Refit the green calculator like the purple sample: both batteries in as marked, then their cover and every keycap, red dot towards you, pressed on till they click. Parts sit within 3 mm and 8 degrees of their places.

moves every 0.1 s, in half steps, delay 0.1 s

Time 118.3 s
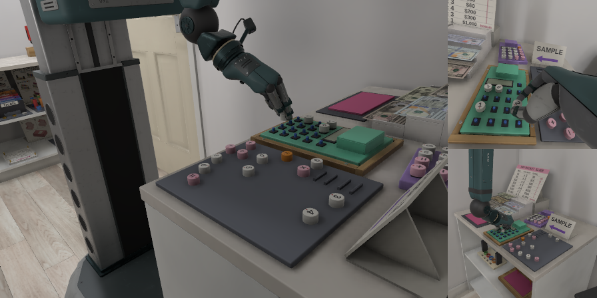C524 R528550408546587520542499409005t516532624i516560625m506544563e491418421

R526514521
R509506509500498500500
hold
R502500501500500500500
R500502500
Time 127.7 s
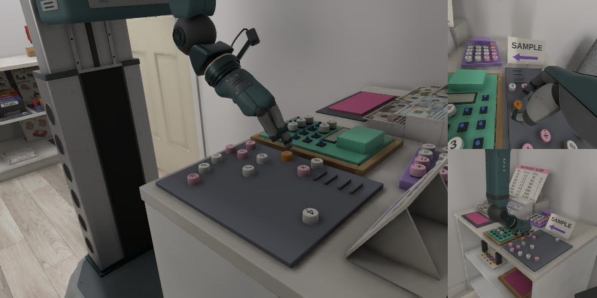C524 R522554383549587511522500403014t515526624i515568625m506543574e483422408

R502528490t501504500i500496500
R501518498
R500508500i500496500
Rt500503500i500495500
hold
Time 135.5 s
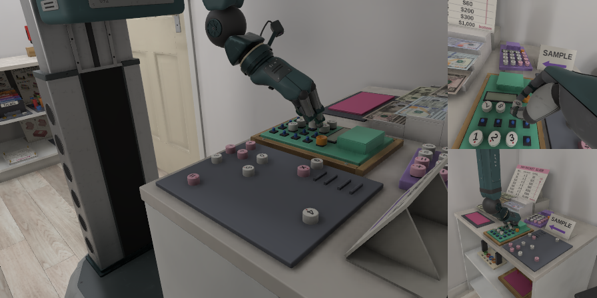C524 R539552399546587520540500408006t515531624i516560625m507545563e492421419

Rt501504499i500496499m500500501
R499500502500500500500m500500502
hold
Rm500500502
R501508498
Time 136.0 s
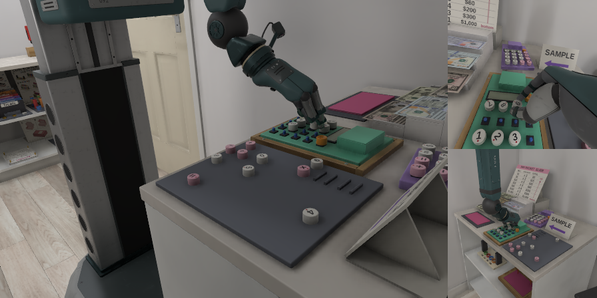C524 R539552399546587520540500408007t516531624i516560626m507545565e492421419

R502520495
R502522495t500502499i500498499
Rt500499500i500499500m500500499
Rt500498500i500502500
Rt500496500i500504500
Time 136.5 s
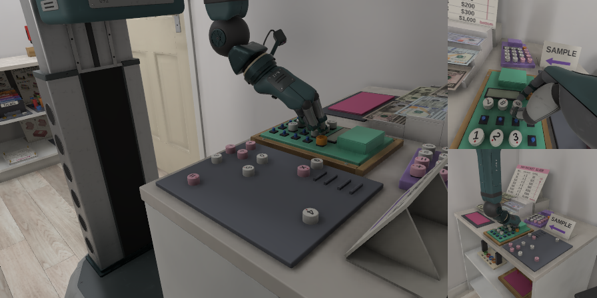C524 R540555398546587520540500408008t516530624i515561626m507545566e493424419

hold
Rt500499500i500505500m500500502
R500500500i500503500m500501503
Rm500501504
R500490500m500499506
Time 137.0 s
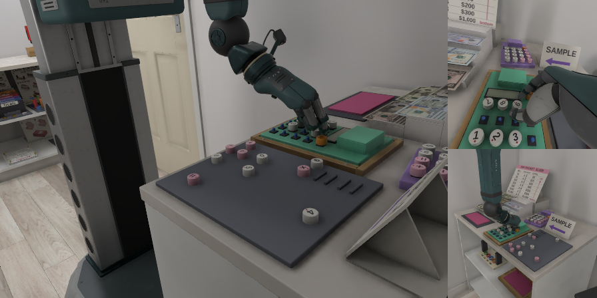C524 R540555398546587520540500408014t516527624i516567626m507545567e493424419

R500472500m500498504
R487468500500502500500t500499500m499500502
R467480500500504500500m499500502
R438494500500508500500
R407498501500514500500m500500502
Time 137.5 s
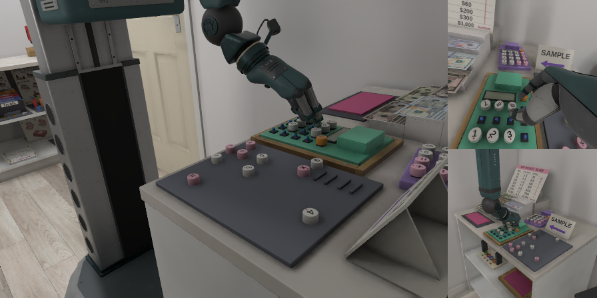C524 R533550398546587518537500407014t515526624i516567626m506544573e490419418

R385496500500518500500m500500502
R378496502500520500500
R400506503500516500500
R438522500500512500500
R470524499
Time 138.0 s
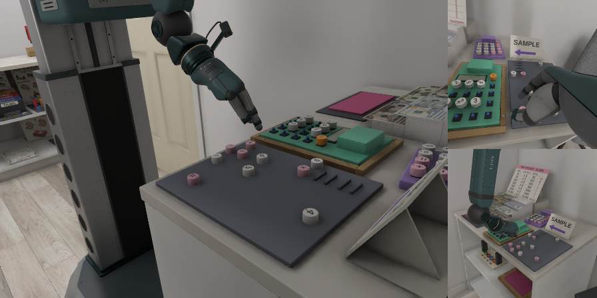C524 R508551399549586512524500403014t515526624i516567626m506544574e484421409

R487514499
R496504498
hold
hold
R505508489500502500500
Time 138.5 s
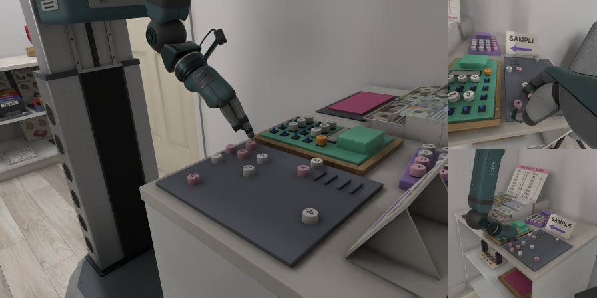C524 R507553399549587511523500403014t515526624i516567626m506544574e484423408

R507518479
R506526481500502500500
R502528490t500504500i500495500
R501518498
Ri500495500
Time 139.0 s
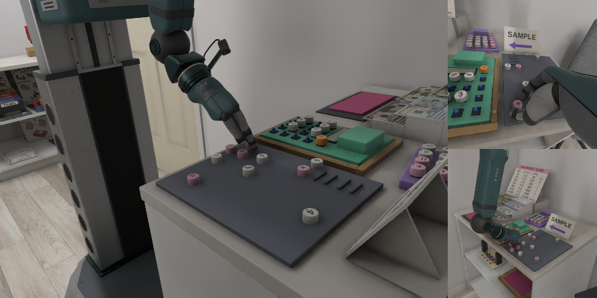C524 R508559395549587511522500402010t516529624i516564626m506544574e485428406

Rt500503501i500497500
R498500499t500503501
Rt499500500i500498499
Rt500503498i501494498m500500499
Rt500507497i501490497m500500497
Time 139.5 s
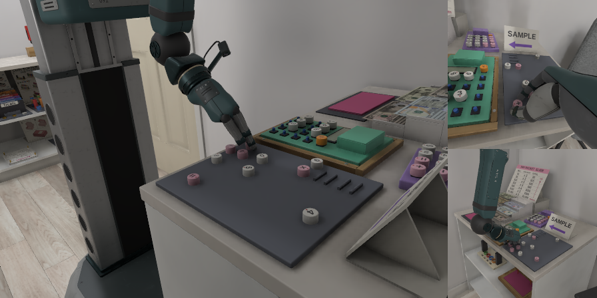C524 R508559395549587511521500402007t516530625i516561625m506544574e485428406

R500496500t500506498i500494498
R502472501t500504499i500497499m500500497
R507448508500496500500m500500497
R535452538500486500500m500500497
R563472569500474500500m500500497
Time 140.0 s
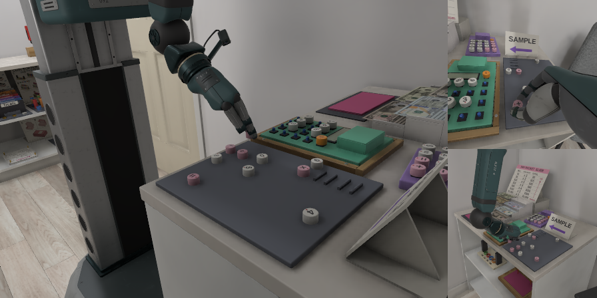C524 R510551398549587512525500403007t515530624i516560625m506544570e484420410

R566498568500474500500t500505499i500496499m500500497
R546514548500482500500i501495499m500500497
R523514526t500507498i501494498m500500497
Rt500504499i500496499
hold
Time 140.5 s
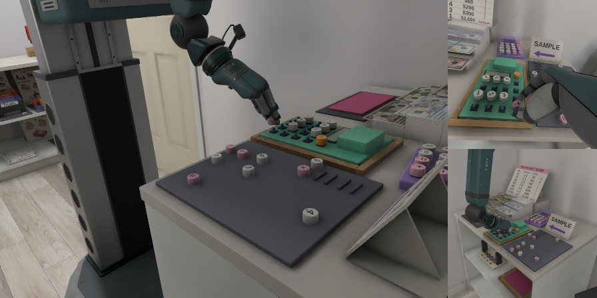C524 R520552409546587519538500408006t515531624i516560625m506544566e491421418

R500500500500500500500m500500501
R500502500i501496499
R503512499
R503522497t500503499i500497499
R503518499t500501500i500499500
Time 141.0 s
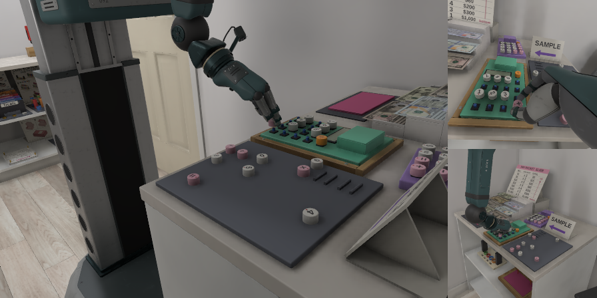C524 R521554409546587519538500408007t515530624i516561625m506544566e492423418

Rt500499500i500501500m500500499
Rt500497500i500503500
R498500499t500497500
hold
Rt501500500i499503500m500499503
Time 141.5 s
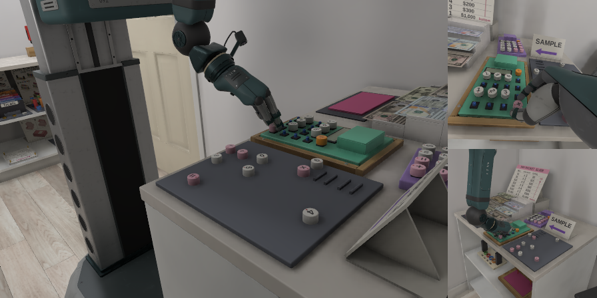C524 R521555409546587519538500408011t515527624i516563625m506544566e492424417

R500500500t500500501m500499505
R500498500m500500504
R500482500i500501500m500501504
R500466496t500499500i500501500m500501503
R503472475502508496500m500500502
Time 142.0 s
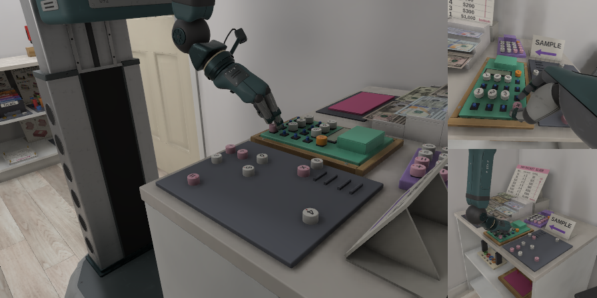C524 R521552408546587519538500408013t515527625i515567625m506544571e491421418

R504488447502516492500m500500502
R508498411504528486500m500500502
R508498382504534482500
R507498369503536479500
R506498371503534479500
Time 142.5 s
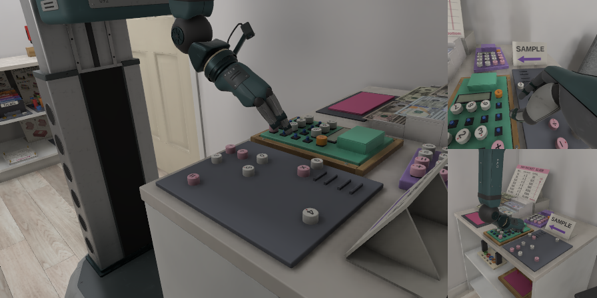C524 R524550385560579509515499401014t515526625i515567625m507544574e485422409

R503512402503526484500
R500524438501516489500
R497520472
hold
R497500497
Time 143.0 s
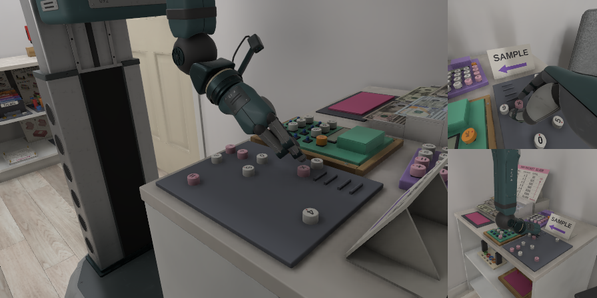C524 R525553371567574502503500400014t515526625i515567625m507544574e482429403

hold
R499502497
R506508487
R510516478500502500500
R508526482
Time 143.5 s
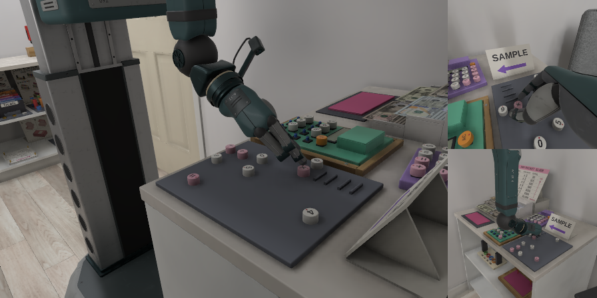C524 R526555368567574501502500400014t515526625i515567625m507544574e482430402

R502530490t500506500i500495500
R499520497
Rt500506500i500495500
R500500500t500504499i500496499
Rt500507498i501493498m500500498
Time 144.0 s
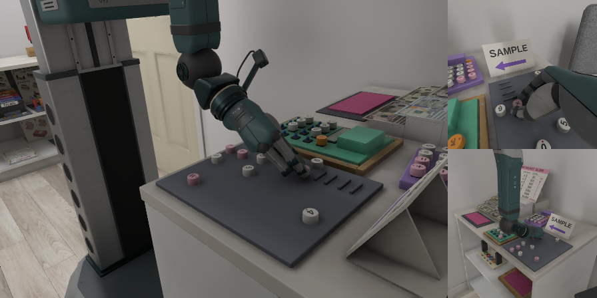C524 R526559367567574501501500400007t515531625i515563626m506544574e483435401

Rm500500497
R500496500
R499472502m500500497
R500450509500498500500m500500497
R505452551500492500500m500500497
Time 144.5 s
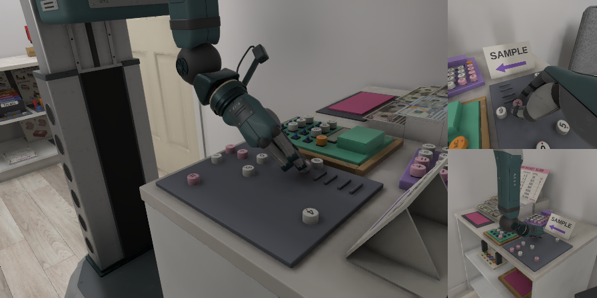C524 R526555367567574501502500400006t515532624i515562625m507544570e482433401

R511468597500484500500
R514486627500478500500t501506498m500500497
R515498630500476500500t501507498i501493498m500500497
R512512602500480500500t501508498i501491498m500500497
R510520569500486500500t501509497m500500497
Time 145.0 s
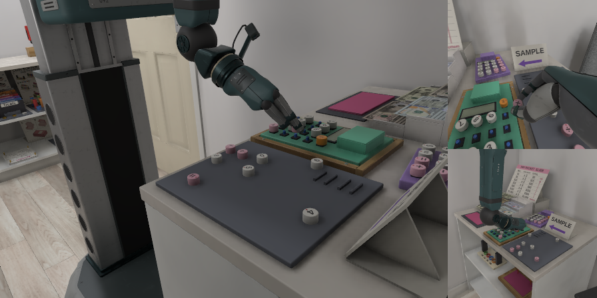C524 R528550395566574512519499402005t515533624i515562625m507544566e490426413

R506516536t501510497i502490497
Rm500501498
hold
R502500501500500500500
hold
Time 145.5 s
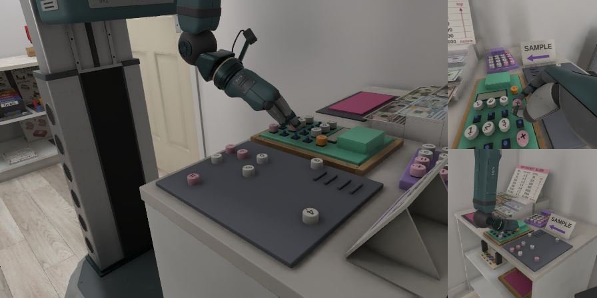C524 R529552399566574514522499402005t515533624i516562625m507545563e492428415

hold
R500512500
R500524500t501507498i501493498
R501520498t500502499i500497499
Rt500499500i500501500
Rt500497500i500503500
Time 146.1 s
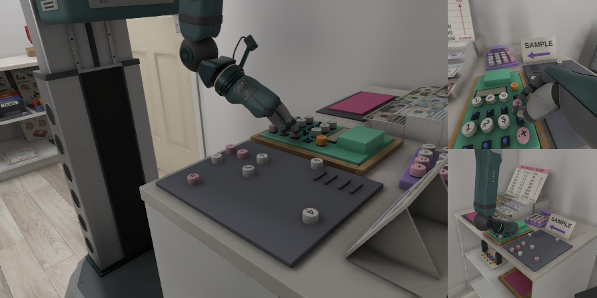C524 R529556399566574514522499402007t515532624i516562625m507545563e493431414

Rt500497500i500504500
hold
Rm500499503
Rt500499500m500499507
R499496502t500499500m500498507
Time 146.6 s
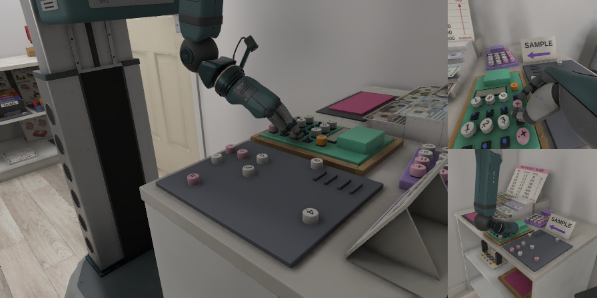C524 R529556399566574514522499402011t515529624i516566625m507545564e493431414

R500482500m500498505
R499466497499500502500t500498500i499501500m499499504
R497470479493496510500m499501503
R495484454484490521500m500501503
R495492421471480535500
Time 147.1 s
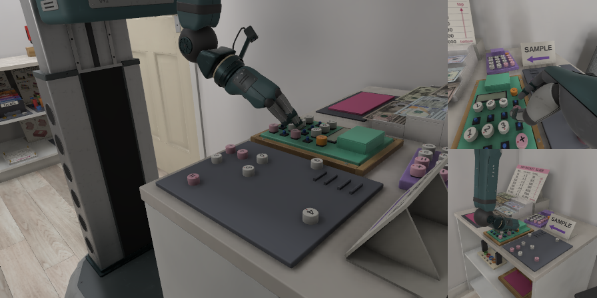C524 R529551396562578513524497403013t515527624i515567625m506543572e489424413

R491492395464472545500
R489492380463468551500
R486492377466464555500
R486492377469460554500
R486492377470458552500
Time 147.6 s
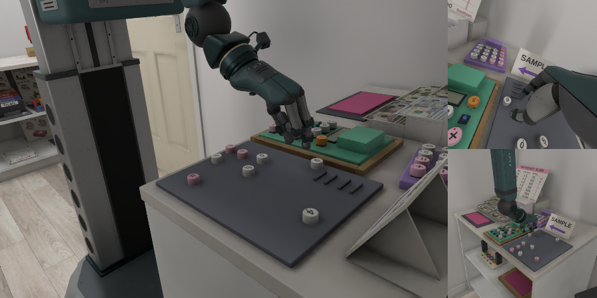C524 R526550371527596500550486414014t515526624i515567625m507543574e481418407

R485496379472454551500
R484500387476454548500
R487512417483466536500
R491524452491480520500
R495518478496490509500
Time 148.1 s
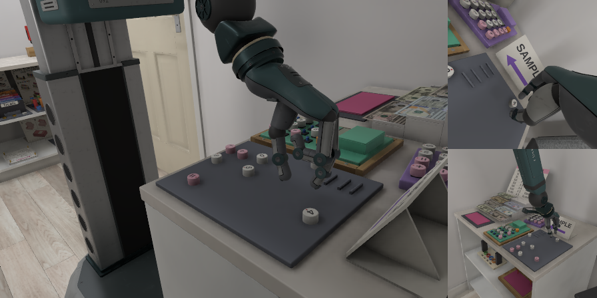C524 R521550342489597481581498441014t515526624i515567625m507543574e475422400

hold
R498500499
hold
R502502501
R509510495
